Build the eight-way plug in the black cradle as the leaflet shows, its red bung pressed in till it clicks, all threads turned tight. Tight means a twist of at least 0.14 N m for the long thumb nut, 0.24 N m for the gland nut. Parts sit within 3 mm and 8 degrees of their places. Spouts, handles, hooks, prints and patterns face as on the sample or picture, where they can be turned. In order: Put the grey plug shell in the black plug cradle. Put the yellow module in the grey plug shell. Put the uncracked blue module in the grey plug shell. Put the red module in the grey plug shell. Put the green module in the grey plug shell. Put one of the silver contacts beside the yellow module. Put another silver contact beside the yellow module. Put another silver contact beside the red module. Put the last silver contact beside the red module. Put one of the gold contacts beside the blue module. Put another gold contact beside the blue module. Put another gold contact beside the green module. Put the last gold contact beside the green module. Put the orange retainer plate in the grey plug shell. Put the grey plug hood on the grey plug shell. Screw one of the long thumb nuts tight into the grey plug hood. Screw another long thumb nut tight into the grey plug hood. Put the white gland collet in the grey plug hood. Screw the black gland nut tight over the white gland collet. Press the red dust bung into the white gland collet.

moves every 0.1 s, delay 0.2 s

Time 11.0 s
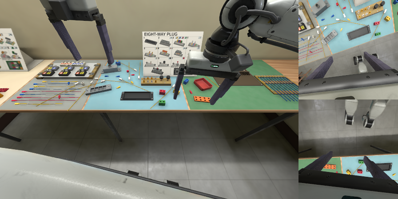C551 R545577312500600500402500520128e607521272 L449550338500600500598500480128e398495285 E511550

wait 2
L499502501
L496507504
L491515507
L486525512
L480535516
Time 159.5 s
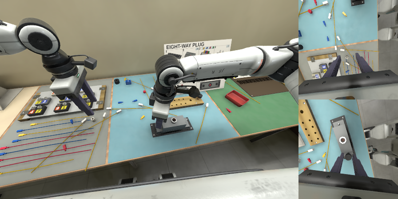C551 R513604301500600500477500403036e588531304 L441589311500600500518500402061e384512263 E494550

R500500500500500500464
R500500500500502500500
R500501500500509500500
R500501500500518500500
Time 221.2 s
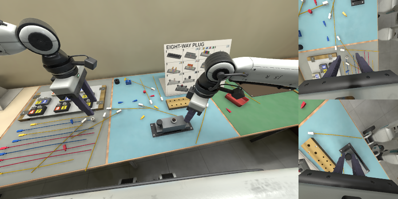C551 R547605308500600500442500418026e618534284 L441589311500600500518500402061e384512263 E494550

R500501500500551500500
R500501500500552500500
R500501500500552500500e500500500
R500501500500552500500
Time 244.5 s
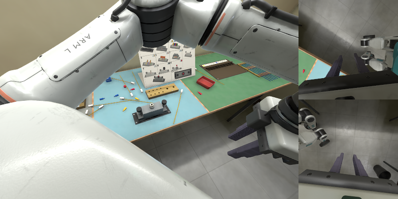C551 R629589237500600500596500529038e622534163 L570589272500600500453500412048e503510304 E531550

L499500501
L497500503500499500500
L489501508500496500500
L480502514500492500500
L469503523500488500500
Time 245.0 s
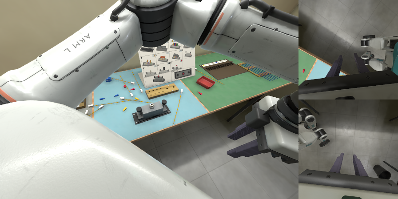C551 R629589237500600500596500529038e622534163 L569589273500600500453500412048e502510305 E531550

L461504529500485500500e463490526
L457504532500483500500e458490525
L455504533500483501500e455492524
L455504534500483501500e454495521
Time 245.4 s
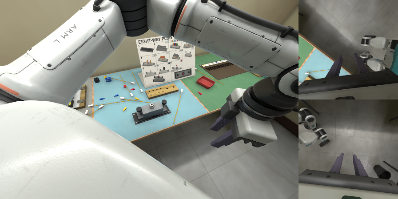C551 R629589237500600500596500529038e622534163 L557590282500600500469500405048e490507314 E531550

L456504534500482501500e453496518
L455504533500482501500e452499515
L455504533500483501500e450500512
L455504533500483501500e450502508
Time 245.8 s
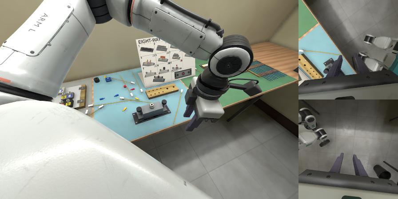C551 R629589237500600500596500529038e622534163 L537592297500600500495500400048e470504324 E531550

L456504533500483501500e450504505
L456504533500483501500e451504501
L456504533500483501500
L455504533500483500500
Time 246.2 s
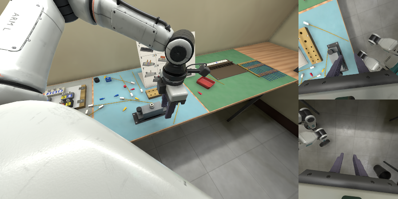C551 R629589237500600500596500529038e622534163 L517594311500600500521500402048e447505328 E531550

L455504534501483500500
L455505533501483501500e456512490
L456505533500483501500e459518489
L456504534500482501500e461523488
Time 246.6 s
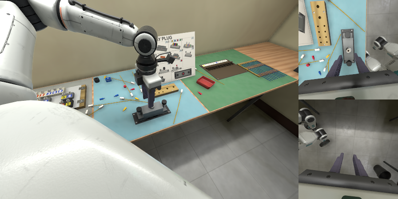C551 R629589237500600500596500529038e622534163 L498596326501600500546499411048e424510326 E531550

L455504534500482501500
L456504534501483501500
L456504533501483501500
L455504533500483501500
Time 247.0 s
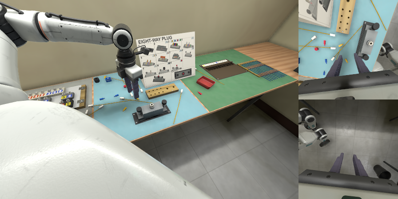C551 R629589237500600500596500529038e622534163 L478598340501600499568499427048e406519320 E531550

L455504534500483501500
L456504534501483501500
L456504533501483501500
L455504533501482501500
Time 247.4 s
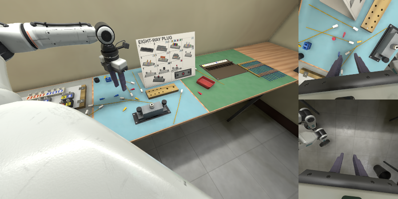C551 R629589237500600500596500529038e622534163 L458600355500600499585499447048e396526314 E531550

L456504534501482500500
L456504534500483500500
L456504534500483501500
L456504534501483501500
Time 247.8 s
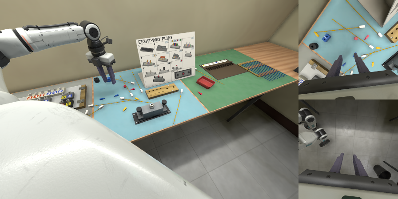C551 R629589237500600500596500529038e622534163 L439601369500600500596500471048e392530311 E531550

L456505534501483501500
L457507533501483501500
L462509531501483501500
L470515525501484500500
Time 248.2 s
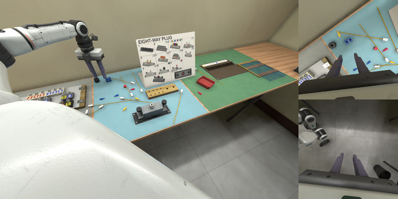C550 R629589237500600500596500529038e622534163 L419603384500600499600500497048e395530313 E531550

L479521518501486500500
L489520511501490501500
L496514505501495501500
L500507502
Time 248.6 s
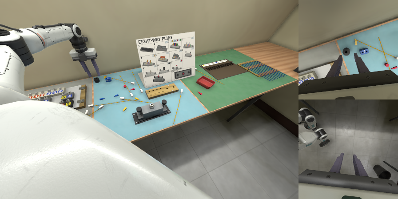C551 R629589237500600500596500529038e622534163 L405610394501600499598499521048e403532320 E531550

L500503500
hold
hold
hold
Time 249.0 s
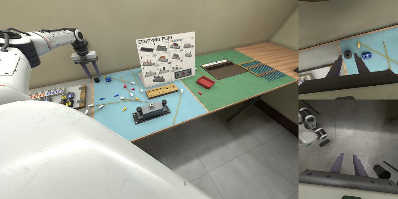C551 R629589237500600500596500529038e622534163 L404614395500600500597500525048e405534321 E531550

L500501500500499500500
L500503500
L500508501
L499511501500499500500
L499513500
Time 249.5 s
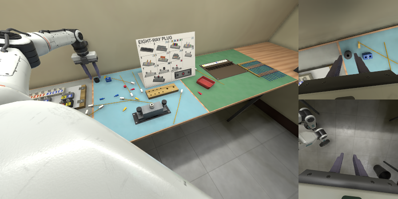C551 R629589237500600500596500529038e622534163 L404615395500600500596500526048e405534321 E531550

L499511500
L500508500
hold
hold
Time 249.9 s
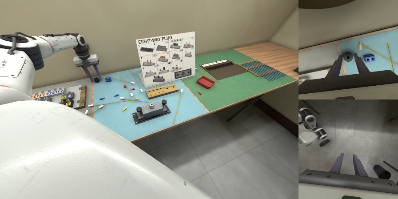C551 R629589237500600500596500529038e622534163 L404620396500600500596500527048e406536322 E531550

hold
L500500500500500500460
L500500500500500500460
L500500500500500500460
L500500500500500500460
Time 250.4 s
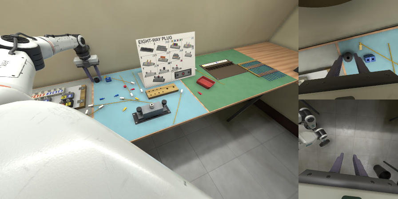C551 R629589237500600500596500529038e622534163 L404620396500600500596500527048e406536322 E531550

L500500500500500500490
L500500500500500500490
L500500500500500500490
L500499500
L500493500
L501484500500499500500
L505475496500497500500
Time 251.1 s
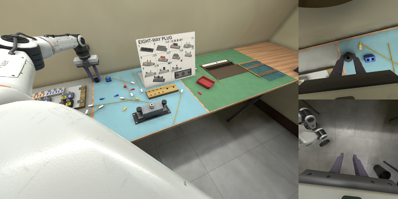C551 R629589237500600500596500529038e622534163 L404620395500600500596500527034e406536322 E531550

L513468491500494500500e486483489
L523469483500492500500
L534476476499491500500
L541484471499491500500
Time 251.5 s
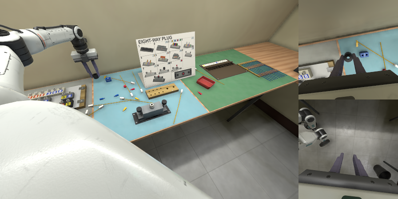C551 R629589237500600500596500529038e622534163 L408608393500600501594500533034e402531319 E531550

L544490469499492499500
L545493468499492499500
L546493467499491499500
L547493468499491499500e499495498
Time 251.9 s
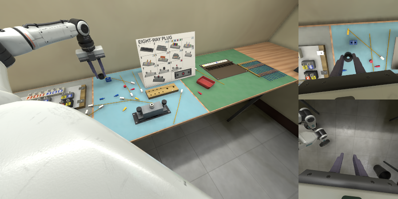C551 R629589237500600500596500529038e622534163 L425602381499600501589500545034e394530313 E531550

L546493468499492499500
L546493468499492499500
L546493467499491500500
L546493467499491500500
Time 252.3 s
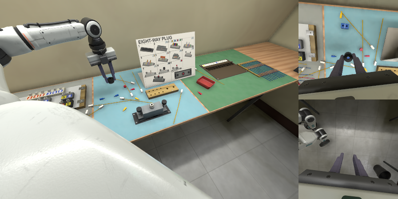C551 R629589237500600500596500529038e622534163 L445598367500600501583500556034e393529312 E531550

L546493468499492499500
L546493468499492499500e519486513
L546493468499491499500e523484514
L546493468500491499500e526483514
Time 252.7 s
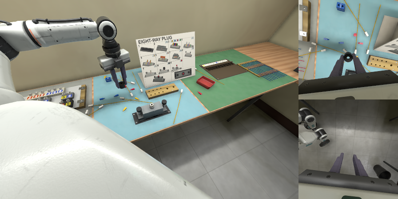C551 R629589237500600500596500529038e622534163 L465595353499600500575500566034e399526316 E531550

L546493468500492499500
L545493469499492499500
L545494468499491499500
L542499471500491500500
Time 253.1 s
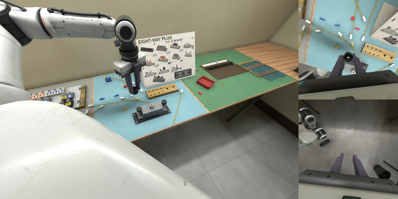C550 R629589237500600500596500529038e622534163 L485592339499600501566500575034e411518322 E531550

L537507475500491499500e536490509
L526513481499492499500
L514515490499495499500
L506514496500497499500
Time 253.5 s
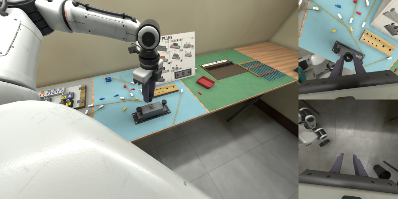C551 R629589237500600500596500529038e622534163 L502593327499600500555500583034e427513328 E531550

L502509499
L500504500
hold
L500501501
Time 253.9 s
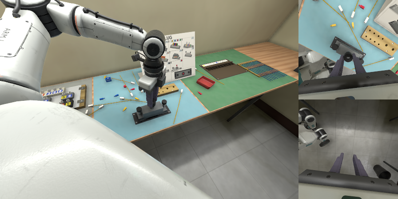C551 R629589237500600500596500529038e622534163 L505598325500600500552500586034e432514329 E531550

hold
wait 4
L500501500
L500503500
L500506500
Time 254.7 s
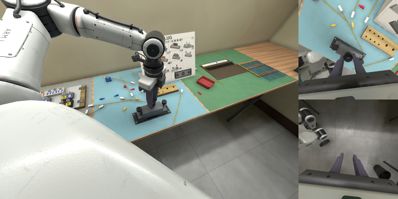C551 R629589237500600500596500529038e622534163 L505598325500600500552500586034e432514329 E531550

L500508501
L500509501
L500508500
L500507500
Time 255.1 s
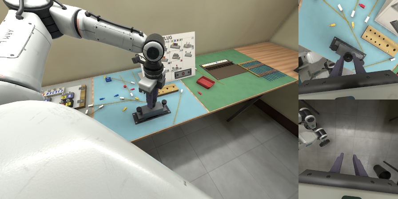C551 R629589237500600500596500529038e622534163 L505601325500600500552500586034e432515330 E531550

hold
hold
hold
L499505500
L499502500
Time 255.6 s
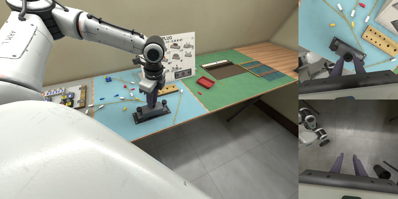C550 R629589237500600500596500529038e622534163 L505602326500600500552500585034e433516330 E531550

L499498500
L500495500
L500492499
L500493500
L500496500
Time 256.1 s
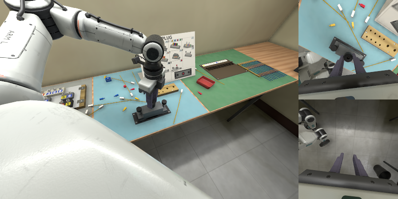C551 R629589237500600500596500529038e622534163 L505601325500600500552500586034e432516330 E531550

hold
hold
hold
hold
L500501500
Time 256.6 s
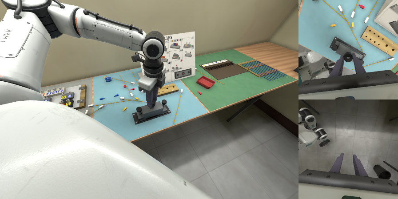C551 R629589237500600500596500529038e622534163 L505599325500600500552500586034e432515329 E531550

L500504500
L500506500
L500509500
L500510500
L500507500
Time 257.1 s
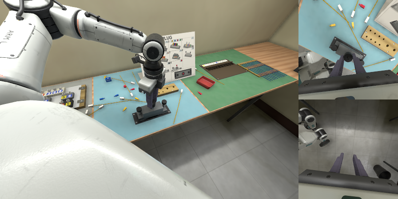C551 R629589237500600500596500529038e622534163 L505601325500600500552500586034e432515330 E531550

L500503500
L500501500
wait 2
L500501500500508500500e502496499
L500501500500518500500
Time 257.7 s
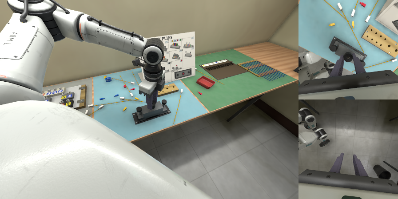C550 R629589237500600500596500529038e622534163 L505603325500600500552500586034e432517330 E531550

L500501500500534500500
L500501500500548500500
L500501500500554500500
L501501500500555500500e501503501
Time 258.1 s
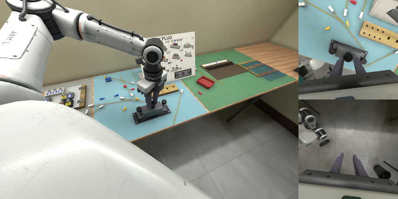C550 R629589237500600500596500529038e622534163 L505603325500600500573500568034e432516330 E531550

L501501500500555500500
L501501500500555500500
L501501500500555500500e499504501
L501501500500555500500
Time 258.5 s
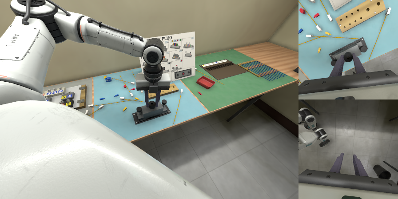C550 R629589237500600500596500529038e622534163 L505603325500600500600500493034e432519331 E531550

L501501500500555500500
L501501500500555500500e501501500
L501501500500555500500
L501501500500555500500
